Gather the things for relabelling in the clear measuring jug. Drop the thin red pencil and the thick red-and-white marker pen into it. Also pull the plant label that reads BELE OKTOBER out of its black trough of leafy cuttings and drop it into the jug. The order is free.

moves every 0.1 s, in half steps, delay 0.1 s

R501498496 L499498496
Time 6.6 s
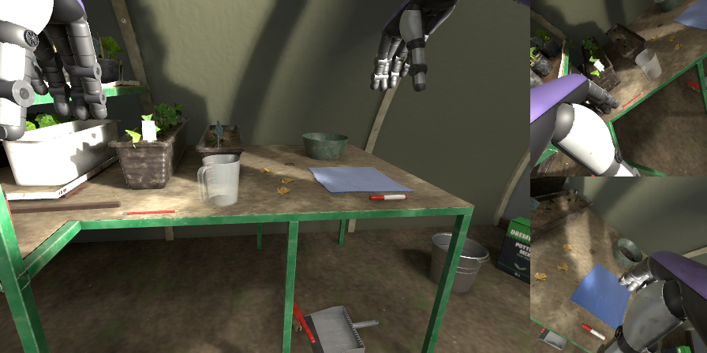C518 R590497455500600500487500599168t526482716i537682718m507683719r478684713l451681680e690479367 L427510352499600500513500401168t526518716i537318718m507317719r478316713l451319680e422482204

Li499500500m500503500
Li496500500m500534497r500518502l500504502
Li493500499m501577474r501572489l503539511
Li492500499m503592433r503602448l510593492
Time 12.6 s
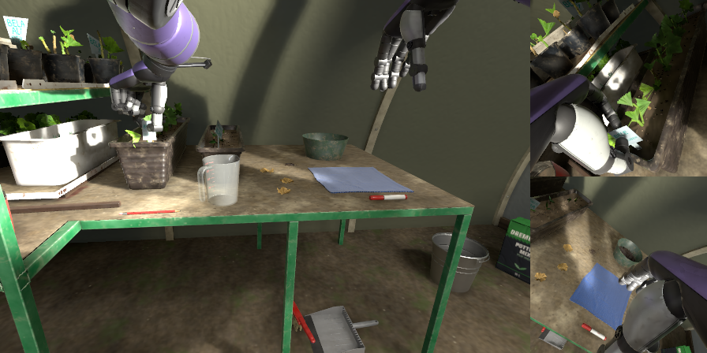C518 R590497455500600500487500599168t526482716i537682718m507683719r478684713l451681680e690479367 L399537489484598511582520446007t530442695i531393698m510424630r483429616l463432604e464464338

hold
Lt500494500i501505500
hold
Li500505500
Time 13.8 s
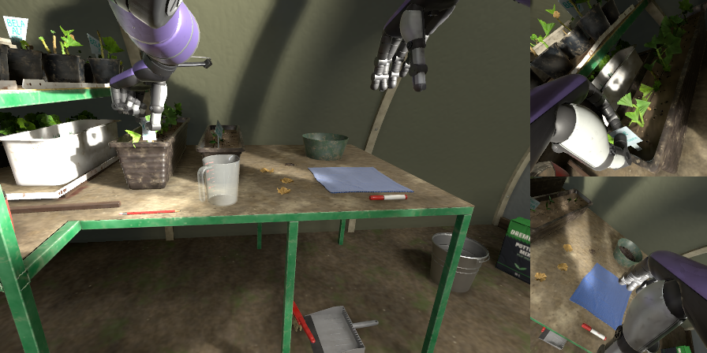C518 R590497455500600500487500599168t526482716i537682718m507683719r478684713l451681680e690479367 L399537489484598511582520446000t529433696i532407698m510423630r483429616l463432604e464464338

Lt501496498i501504497m500501494r500500495l501499496
L508484501t501493497i501506497m501501494l501499495
Lm501500494r500500495l501499496
Lt501493498i500506498m500500494r500500495l501499496
Lm500500495r500499495l501499496
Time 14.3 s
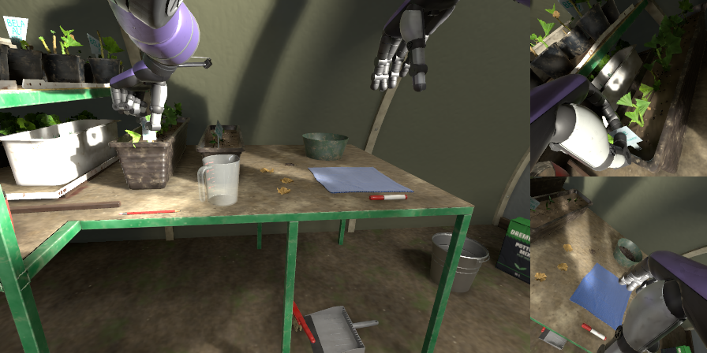C518 R590497455500600500487500599168t526482716i537682718m507683719r478684713l451681680e690479367 L399537489484598511582520446000t529431695i533409697m511424623r483429610l463430599e464464338

Lt501493497i501506497m500500495r499499495l501499496
L505488497t501492497i501506497m500500495r499499495l500499496
Lt501491497i501507497m500500495r499499495l500499496
Lm500499495r500499495l500499496
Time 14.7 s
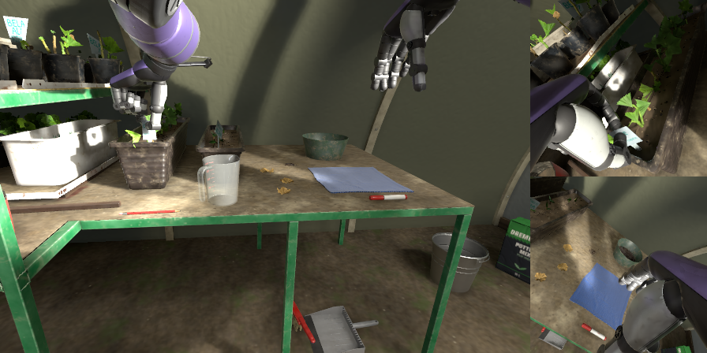C518 R590497455500600500487500599168t526482716i537682718m507683719r478684713l451681680e690479367 L399537489484598511581520445000t529431695i533409697m511424616r483429603l463429593e464464338

Lm500499496r500498496l500499497
Li501507496m500498497l500499498
Lm500498498r499497498
hold
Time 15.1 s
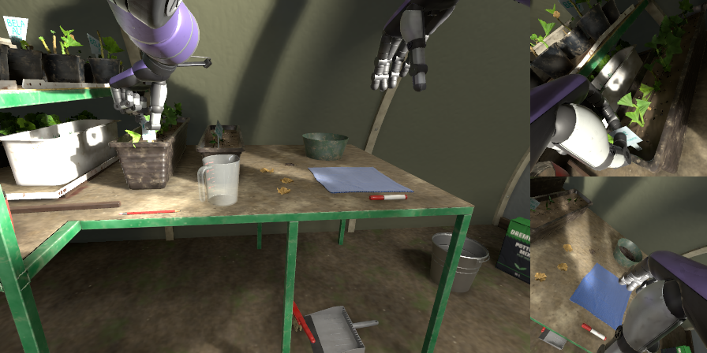C518 R590497455500600500487500599168t526482716i537682718m507683719r478684713l451681680e690479367 L399537489484598511582519446000t529431696i532409698m511421610r483427599l462427589e464464338

L508486496
L506480496502500501500
L504474495
L503464497
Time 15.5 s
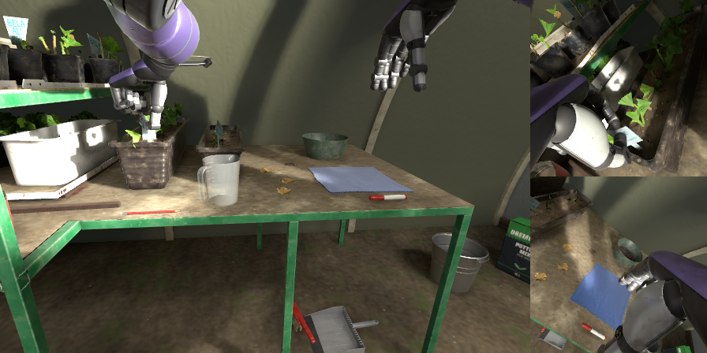C518 R590497455500600500487500599168t526482716i537682718m507683719r478684713l451681680e690479367 L399536489484598511582520446000t529431696i532409698m511421610r482426598l461427589e463465337

L503458497
L504450499
L506442502
L504438501
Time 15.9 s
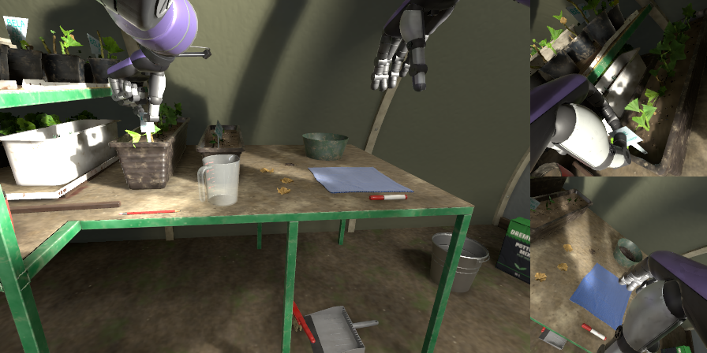C518 R590497455500600500487500599168t526482716i537682718m507683719r478684713l451681680e690479367 L398528488483598511582520446000t529430696i532409697m511421610r482426598l461427589e461465336

L504440499
L503460499
L501486496
hold
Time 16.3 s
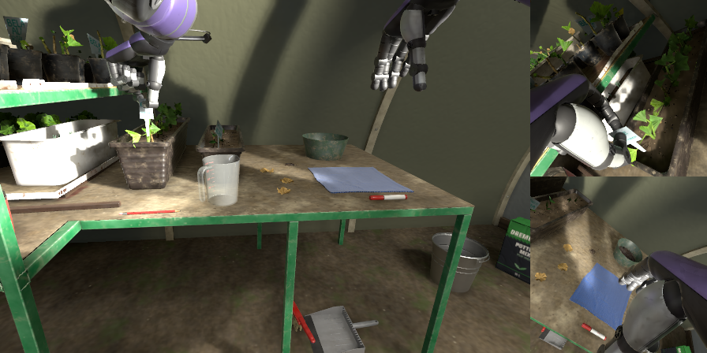C518 R590496455500600500487500599168t526482716i537682718m507683719r478684713l451681680e690479367 L399519489483598512581520446000t529430696i532409697m511421610r482426598l461427589e460462337

hold
hold
hold
hold
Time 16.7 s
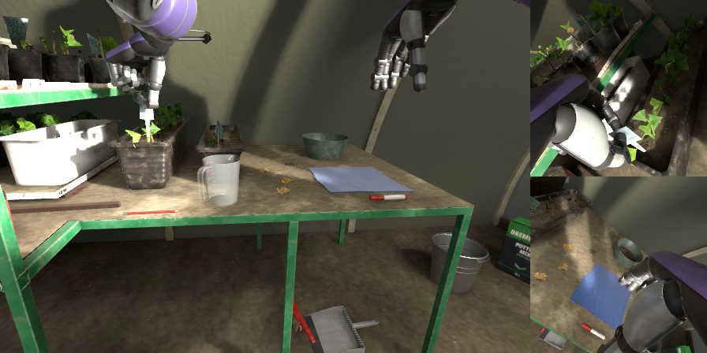C518 R590497455500600500487500599168t526482716i537682718m507683719r478684713l451681680e690479367 L399520489484598511581520446000t529430696i532409697m511421610r482426598l461427589e460462337

L500500494
hold
L500498494
hold
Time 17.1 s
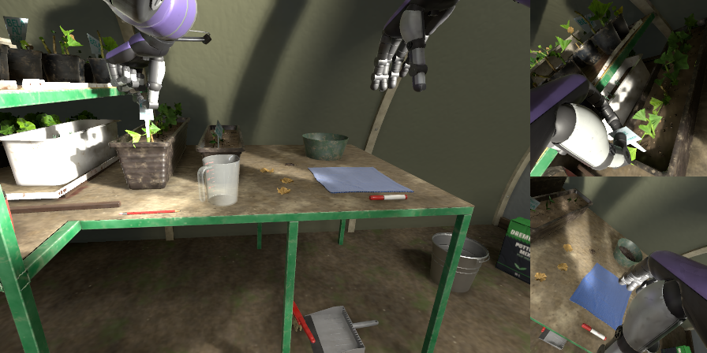C518 R590497455500600500487500599168t526482716i537682718m507683719r478684713l451681680e690479367 L399520489483598511581520446000t529430696i532409697m511421610r482426598l461427589e460463337

hold
L523488489498506499500e515478518
L547480478498514499500e501504498
L565476471499518497500
L574484468497522495500
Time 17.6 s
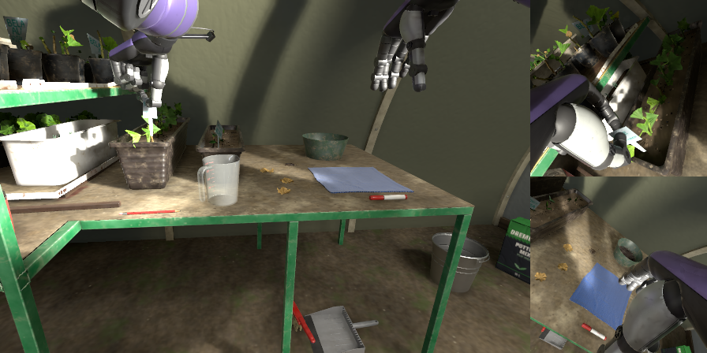C518 R590497455500600500487500599168t526482716i537682718m507683719r478684713l451681680e689479367 L406517486483598513577521440000t529430696i532409697m511421610r482426598l461427589e456470329

L583494466494524492500
L585502465493524489500
L590508471493526489500
L590514475491524489500e515506507
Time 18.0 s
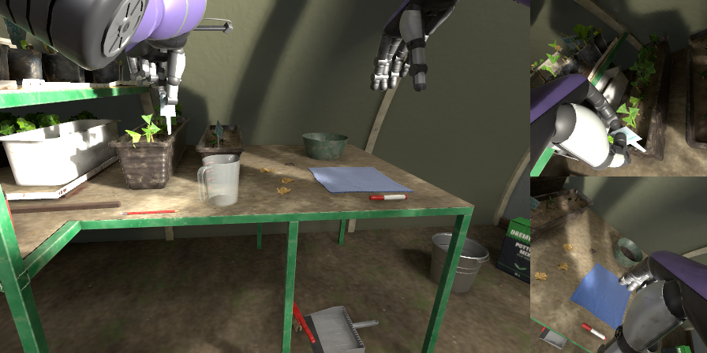C518 R590497455500600499487501599168t526482716i537682718m507683719r478684713l451681680e689479367 L425516479489598515566519427000t529430696i532409697m511421610r482426598l461427589e453480320

L591520480491524489500e519502513
L590526484492524487500e525504515
L590532484492524487500e528506518
L586536482491524489500e527508515
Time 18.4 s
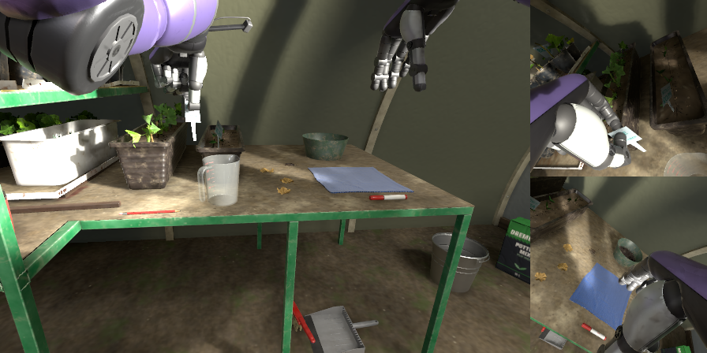C518 R590497455500600500487500599168t526482716i537682718m507683719r478684713l451681680e690479367 L445521476497599512552512416000t529430696i532409697m511421610r482426598l461427589e454484317

L573550478492524491500e523512508
L556562477494524492500e519514500
L534570475498518493500e515516494
L511572478499512496500
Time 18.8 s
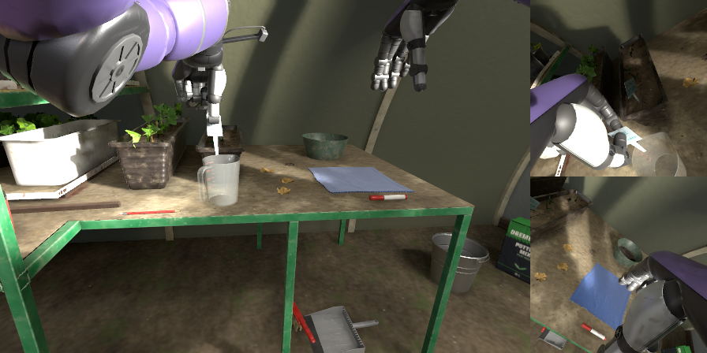C518 R590497455500600500487500599168t526482716i537682718m507683719r478684713l451681680e690479367 L460534471502600507537506407000t529430696i532409697m511421610r482426598l461427589e455490312

L501568484499508496500
L497562489
L498554493501502498500
L500542494
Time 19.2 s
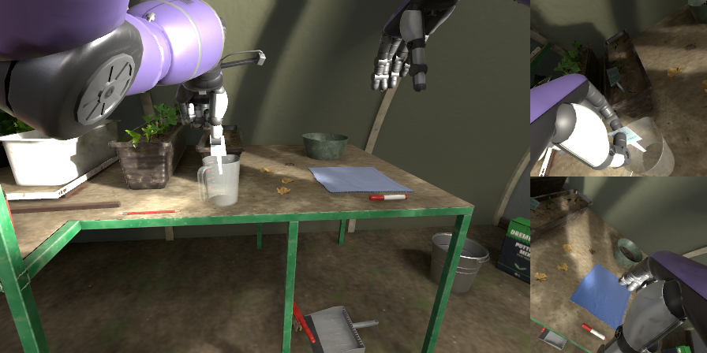C518 R590497455500600500487500599168t526482716i537682718m507683719r478684713l451681680e690479367 L461548469504600505532504405000t529430696i532409697m511421610r482426598l461427589e456493308

L499522496
hold
hold
hold
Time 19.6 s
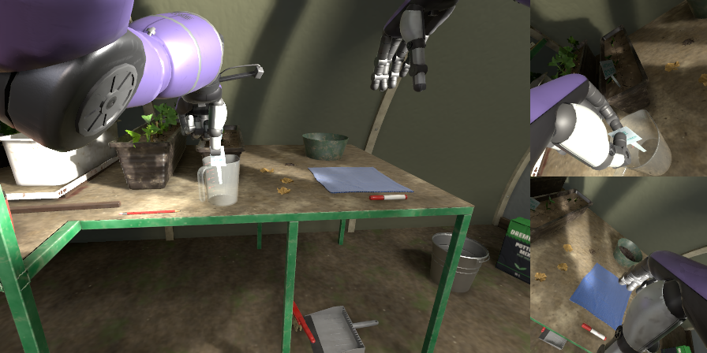C518 R590497455500600500487500599168t526482716i537682718m507683719r478684713l451681680e690479367 L461553468504600506532504405000t529430696i532409697m511421610r482426598l461427589e456494308

L501496496t501494497i501505498
L501494498t500498499i500502499
Lt500501500i500499500l500500501
Lt500502500i500498500l500500501
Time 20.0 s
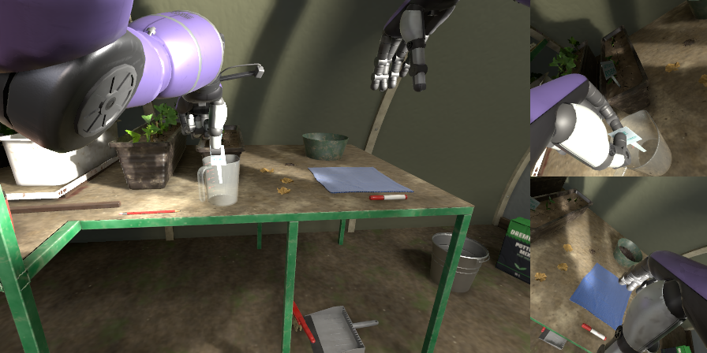C518 R590497455500600500487500599168t526482716i537682718m507683719r478684713l451681680e690479367 L461552468504600506532505405000t529432696i532408698m511421610r482426598l461427589e456494308

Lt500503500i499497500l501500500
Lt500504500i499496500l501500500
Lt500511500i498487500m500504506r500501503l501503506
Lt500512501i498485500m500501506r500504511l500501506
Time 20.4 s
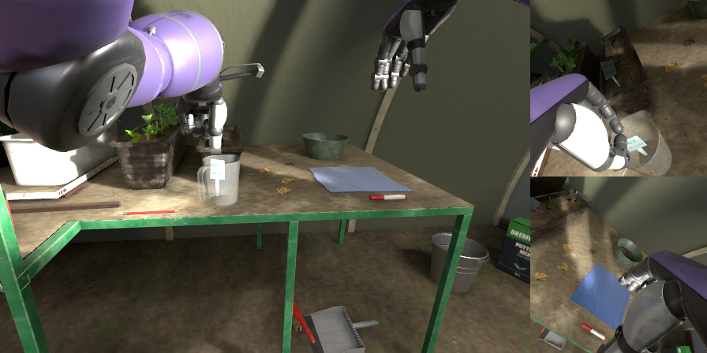C518 R590497455500600500487500599168t526482716i537682718m507683719r478684713l451681680e690479367 L461552468504600506532505405000t529437696i531401698m511422611r482426599l461428591e456494308

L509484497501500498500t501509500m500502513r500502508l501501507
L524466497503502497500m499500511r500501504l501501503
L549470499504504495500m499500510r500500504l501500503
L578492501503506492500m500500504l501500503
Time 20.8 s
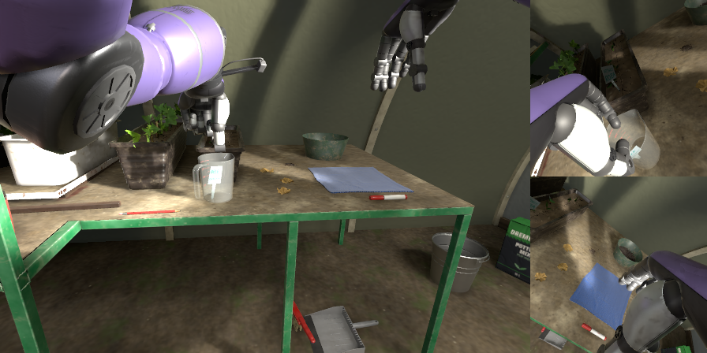C518 R590497455500600500487500599168t526482716i537682718m507683719r478684713l451681680e689479367 L466548469507599508531506405014t530447696i530389698m511424625r482429608l462430598e457495307

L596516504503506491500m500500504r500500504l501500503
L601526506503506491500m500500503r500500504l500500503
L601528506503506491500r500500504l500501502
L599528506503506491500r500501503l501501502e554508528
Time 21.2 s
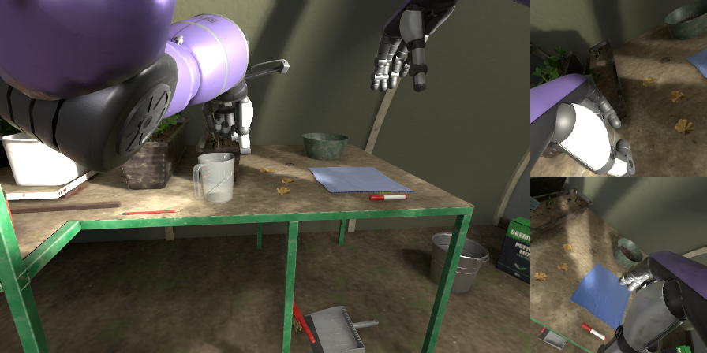C518 R590497455500600500487500599168t526482716i537682718m507683719r478684713l451681680e690479367 L488553471514599510527506404014t530447696i530389698m511424629r482429614l462430602e466500309

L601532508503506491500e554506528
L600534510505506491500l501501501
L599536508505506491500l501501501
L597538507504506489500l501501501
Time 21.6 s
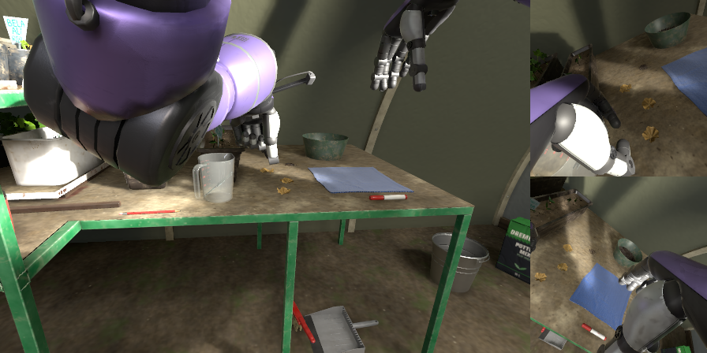C518 R590497455500600500487500599168t526482716i537682718m507683719r478684713l451681680e690479367 L510560474521597511523506403013t530447696i530389698m511424629r483430615l463431603e476504311

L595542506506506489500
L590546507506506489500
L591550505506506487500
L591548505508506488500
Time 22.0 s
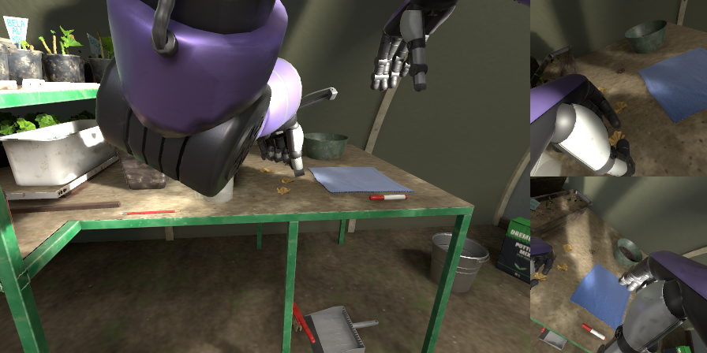C518 R590497455500600500487500599168t526482716i537682718m507683719r478684713l451681680e690479367 L532571476530595511517506402013t530447696i530389698m511424629r483430616l463432604e487506313

L592546503508506488500
L592542501508506490500
L597532499506504494500
L602522496
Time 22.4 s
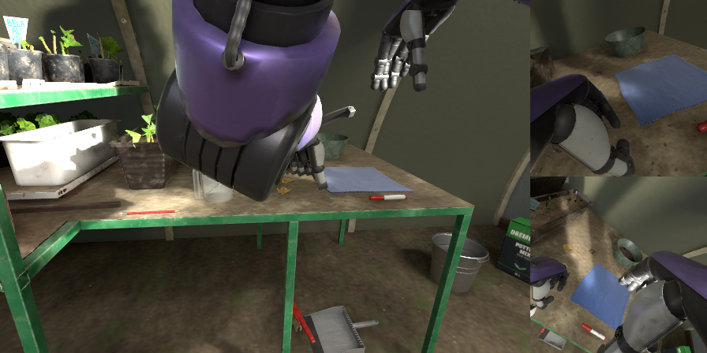C518 R590497455500600500487500599168t526482716i537682718m507683719r478684713l451681680e690479367 L553580477537592511512507401013t530447696i530389698m511424629r483430616l463432604e498508315

L606506493503500499500
L608496492499500502500e575480535
L604488492498498506500e573474539
L599484493497498508500e559466545
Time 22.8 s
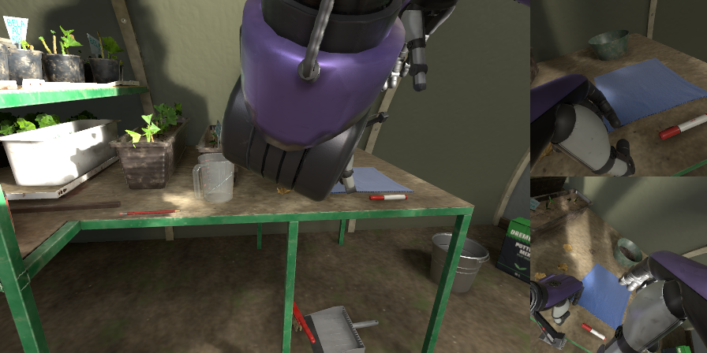C518 R590497455500600500487500599168t526482716i537682718m507683719r478684713l451681680e690479367 L576581477537592511512506401013t530447696i530389698m511424629r483430616l463432604e512508317

L589482492497498508500e539454555
L578484492496498505500e528446560
L566496492496500505500e527446558
L552508494497502503500e531450552
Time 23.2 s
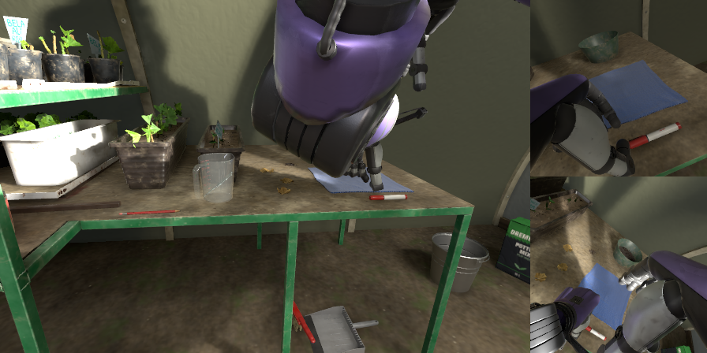C518 R590497455500600500487500599168t526482716i537682718m507683719r478684713l451681680e690479367 L594579476532594509514505401013t530447696i530389698m511424629r483430616l463432604e517502325

L529510495497502501500e527460540
L508502496
hold
hold
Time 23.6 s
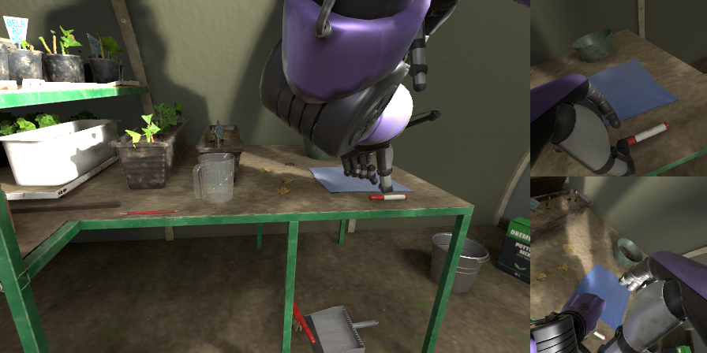C518 R590497455500600500487500599168t526482716i537682718m507683719r478684713l451681680e690479367 L598581476530595508514504401013t530447696i530389698m511424629r483430616l463432604e518499328

L501498496
hold
hold
L501498498
hold
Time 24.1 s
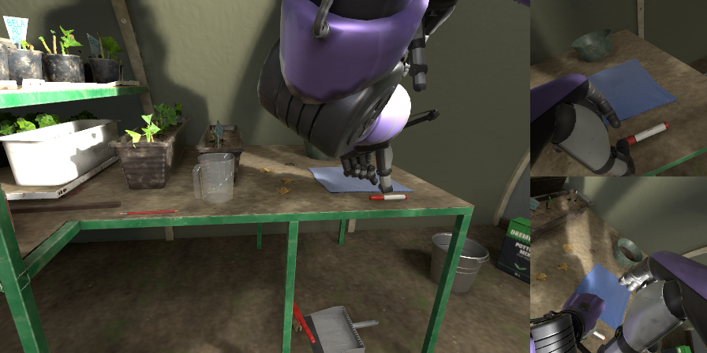C518 R590497455500600500487500599168t526482716i537682718m507683719r478684713l451681680e690479367 L598581476531595508514504401013t530447696i530389698m511424629r483430616l463432604e518499328

L501498496
hold
hold
L504520499499502502500e527468532
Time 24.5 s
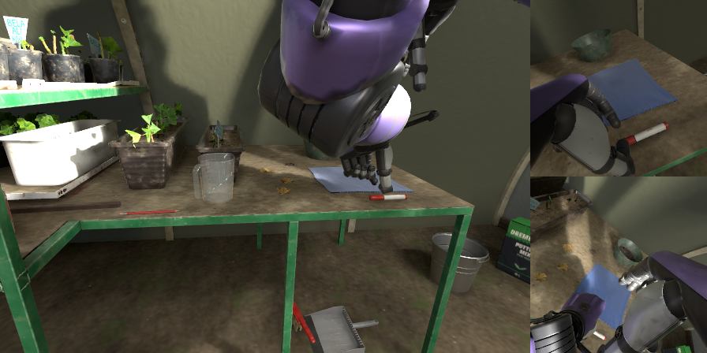C518 R590497455500600500487500599168t526482716i537682718m507683719r478684713l451681680e690479367 L598581476531595508514504401013t530447696i530389698m511424629r483430616l463432604e518499328

L509542503499504502500e534454543
L509546503499504502500e539452542
L506536502e538456538
L501526496e537464529
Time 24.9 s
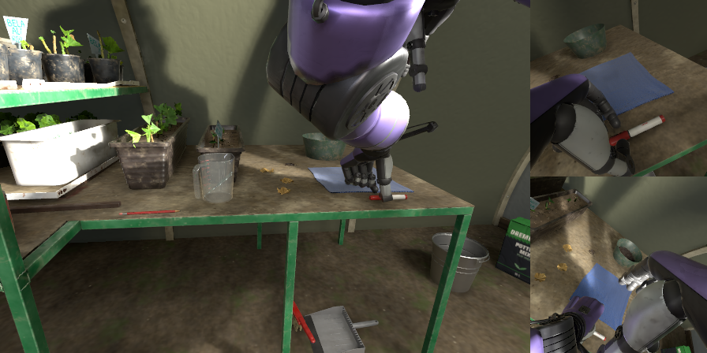C518 R590497456500600500487500599168t526482716i537682718m507683719r478684713l451681680e690479367 L600591477530595506510503401013t530447696i530389698m511424629r483430616l463432604e520493333

L496520494e535472522
L497508495
hold
Lt499499500
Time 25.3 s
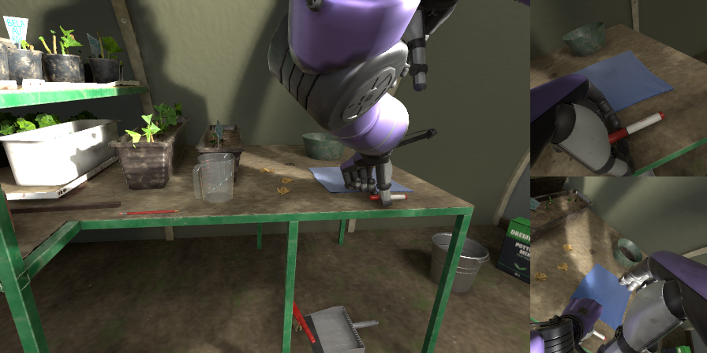C518 R590497455500600500487500599168t526482716i537682718m507683719r478684713l451681680e690479367 L600593477530595507511504401014t530447695i530390698m511424629r483430616l463432604e520492334

hold
Lt499496500i501504500
Lt499495500i500505500
Li500505500
Li500505500
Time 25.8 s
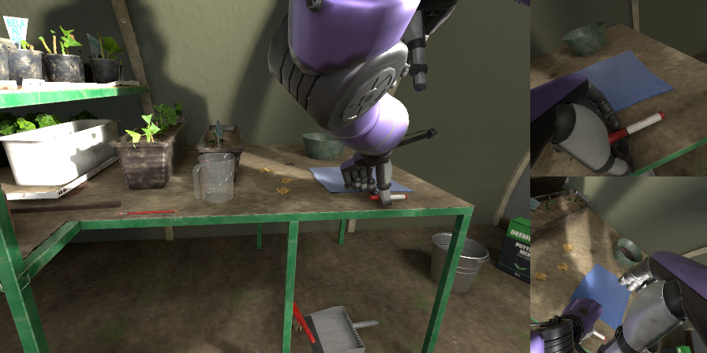C518 R590497455500600500487500599168t526482716i537682718m507683719r478684713l451681680e690479367 L600593477530595507511504401009t530443695i530393698m511424629r483430616l463432604e520492334

Li501505500
Lt500498500i501505500
Lt499497500i500505500
Li500505500
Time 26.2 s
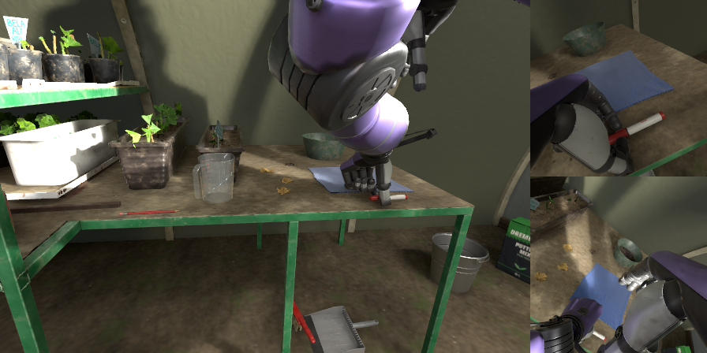C518 R590497455500600500487500599168t526482716i537682718m507683719r478684713l451681680e690479367 L600593477530595507511504401004t530441695i531397698m511424629r483430616l463432604e520492334

Lt499500500i500502499
Lt501496498i501505497m500499497r500499497l500499497
Lt501492497i502509495m500501494r500500495l501499495
Lt501491497i502510495m500501494r500500495
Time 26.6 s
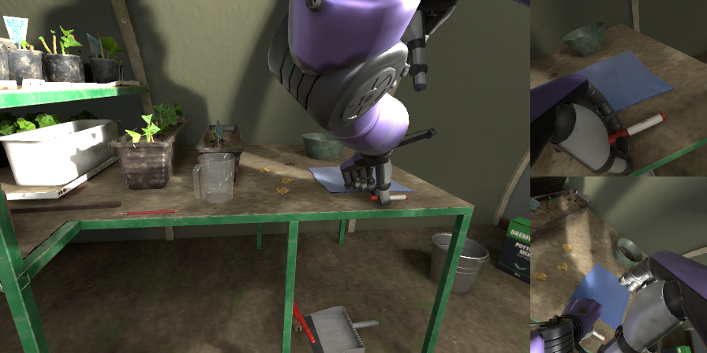C518 R590497455500600500487500599168t526482716i537682718m507683719r478684713l451681680e690479367 L600593477530595507511504401003t530440695i531399697m511424627r483429614l463431602e520492334

Lt501490497m500500494r500500495l501499496
Lm500500494r500499495l501499496
L499502496m500500495r500499495l501499496
L497496495i501509496m500500495r500499495l500499496
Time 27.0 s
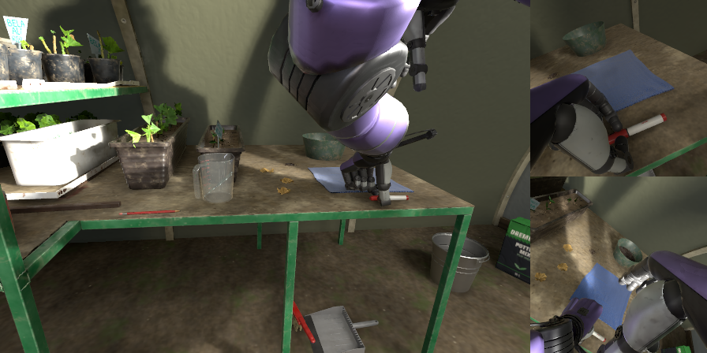C518 R590497455500600500487500599168t526482716i537682718m507683719r478684713l451681680e690479367 L600593477530595507511503401001t530440694i532400697m511424619r483429607l463430596e520492334

L497492495m500500495r500499495l500499496e522474522
L497486495m500499495r499499495l500499496e515470526
L497478497e515470524
L496472494m500498497r499498497l500499497e514474522
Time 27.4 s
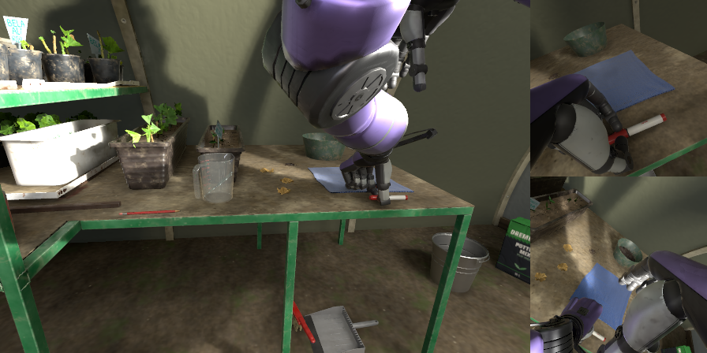C518 R590497455500600500487500599168t526482716i537682718m507683719r478684713l451681680e690479367 L600592477530595508512504401001t530440695i531400697m511424612r483428601l462428591e516491335

L496470494
L496464494
L496462494m500499499r500497499
L497474497
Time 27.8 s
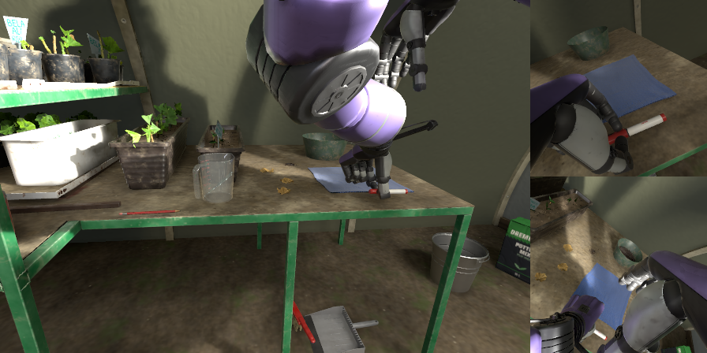C518 R590497455500600500487500599168t526482716i537682718m507683719r478684713l451681680e690479367 L598585477530595508512505401002t530440695i531400697m511422610r482427599l462427589e511491335

hold
hold
Lt501493498i501506498r499499499l500499500
L497494495499500502500t501496499i501503499
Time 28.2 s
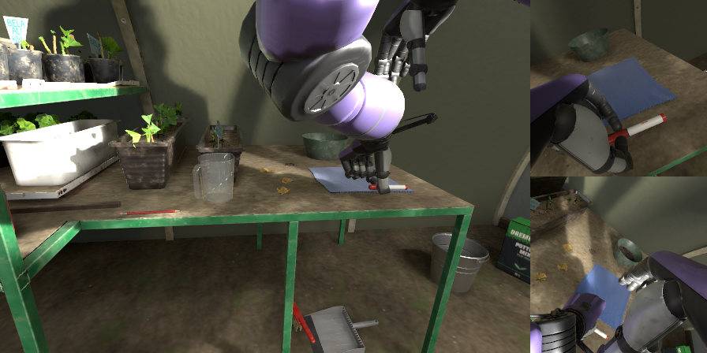C518 R590497455500600500487500599168t526482716i537682718m507683719r478684713l451681680e690479367 L598583477530595507511503401003t530440695i531400697m511421610r483425598l462427589e511490336

L476486496500500506500
L449476500500500513500i501505499
L425468503497500516500t501494498i501506498
L414462505496500520500t501493498i501507497e482460530
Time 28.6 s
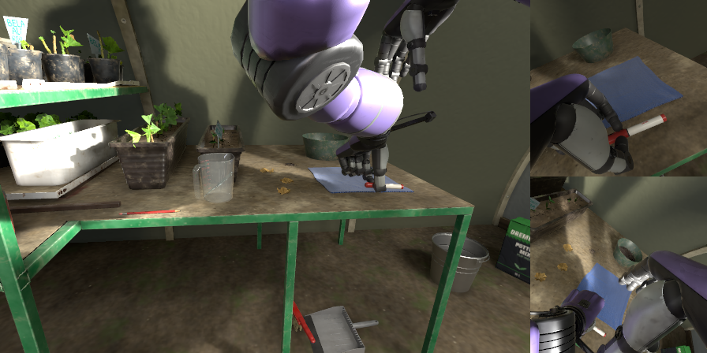C518 R590497455500600500487500599168t526482716i537682718m507683719r478684713l451681680e690479367 L590580477523597508512505401003t530440695i531400698m511421610r482424598l461426589e505489336

L410460506493500521500t501492497i501508496e483454532
L407456507492498523500t501491497i501509496e489454532
L405456506492498523500t501490496i501510495e492456531
L406456509492500523500e496454530
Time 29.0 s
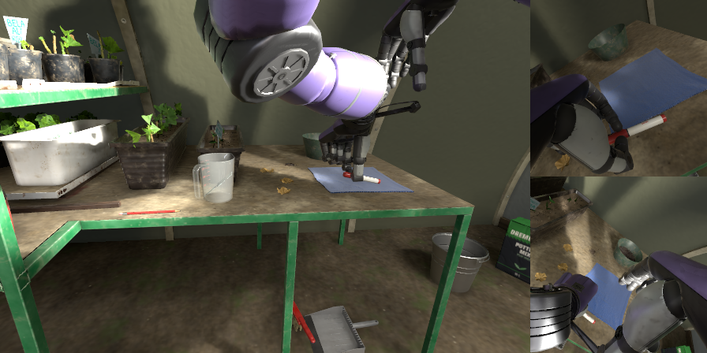C518 R590497455500600500487500599168t526482716i537682718m507683719r478684713l451681680e690479367 L569571479508599506513505401002t530439695i531400698m511421610r482424598l461426589e494483339

L404456508492500523500t501489497i502511496e498454531
L404454508492498523500e501454530
L407454507492498523500e503456530
L407452507492498523500e505456529
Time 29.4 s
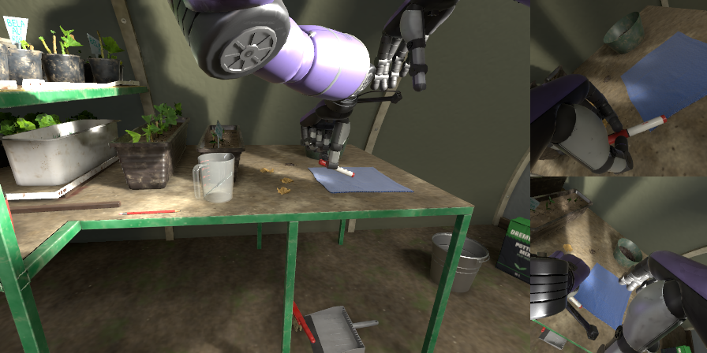C518 R590497455500600500487500599168t526482716i537682718m507683719r478684713l451681680e690479367 L548562480492600503514504401002t529439695i531400699m511421610r482424598l461426589e486475341

L405454506492498523500e508456528
L405452506492498523500e509456528
L405452506492498523500e512458527
L407452507492498523500e514458528
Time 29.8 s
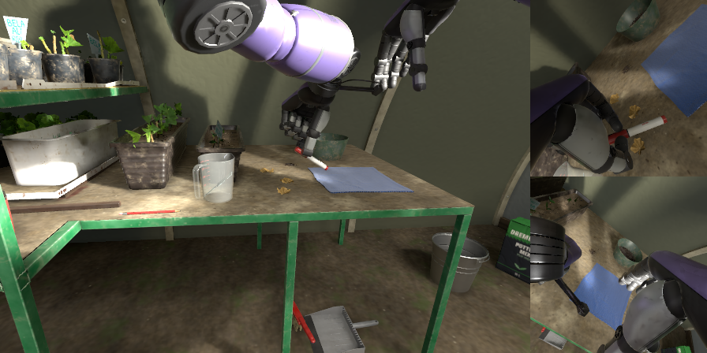C518 R590497455500600500487500599168t526482716i537682718m507683719r478684713l451681680e690479367 L526552481476597499515502401002t529439696i531400699m511421610r482424598l461426589e480468343

L405454506491498522500
L406454504491498520500
L408452505494498519500
L406454503493498521500
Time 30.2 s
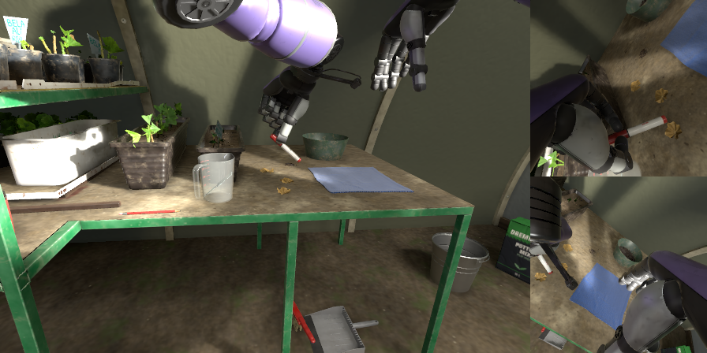C518 R590497455500600500487500599168t526482716i537682718m507683719r478684713l451681680e690479367 L505542483462592493516499401002t529439696i531400699m511421610r482424598l461426589e475461345

L404456502493498521500e518462523
L407456501493498521500e516462522
L408458499493500521500e518468521
L406462496491500520500e520472517
